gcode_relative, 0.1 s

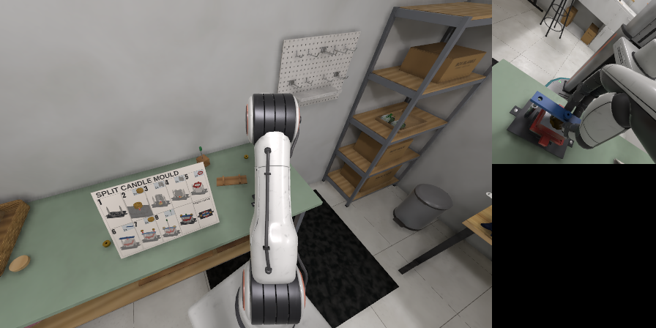R 406 -331 148, 3 -1 -100, -98 21 -3, 17, tips 22 45 176, 34 84 178, 10 83 177, -15 61 79, -31 59 72. Base. Head -36 45. Camera -5 114 844, 58 -42 -70, -59 -81 0

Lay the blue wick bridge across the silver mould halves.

G91 G1 X-0.6 Y-0.7 Z-2.3 A0.0 B0.0 C0.0 S2.4
